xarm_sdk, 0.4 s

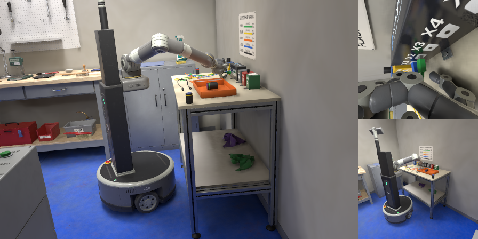R 749 -126 915, 78 47 -42, -31 -29 -91, 24, tips 0 -13 167, 30 -53 61, 0 34 178, -30 -54 60. Base. Camera -406 -2128 1274, 33 89 -30, 93 -37 -8
arm.set_servo_cartesian([749.2, -125.7, 915.2, -114.7, -4.8, -57.0])
arm.set_gripper_position(135)
arm.move_thumb(0.0, -13.4, 166.9)
arm.move_index(30.3, -52.8, 61.0)
arm.move_middle(0.0, 34.1, 178.3)
arm.move_ring(-30.3, -53.9, 59.6)
base.move(0.0, 0.0, 0.0)

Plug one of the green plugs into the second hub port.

arm.set_servo_cartesian([749.3, -125.7, 915.3, -114.7, -4.8, -57.0])
arm.set_gripper_position(0)
arm.move_thumb(0.0, 0.6, 162.9)
arm.move_index(30.3, -52.4, 60.0)
arm.move_middle(0.0, 8.3, 171.6)
arm.move_ring(-30.3, -53.5, 58.7)
base.move(0.1, 0.0, 0.0)
